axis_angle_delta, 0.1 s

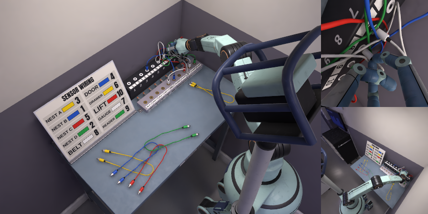R 740 -262 124, 79 14 -59, 58 11 81, 13, tips 0 28 101, 7 0 141, -8 -1 141. Base. Camera -89 673 1240, 41 -43 -80, -72 -70 0

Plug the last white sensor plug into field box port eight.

position: 0.0 0.0 0.1; rotation: 0.15 -0.98 -0.11 0.1; gripper: 2.2; thumb: 0.0 0.0 0.1; index: 0.9 0.5 0.0; middle: -0.9 0.5 0.0
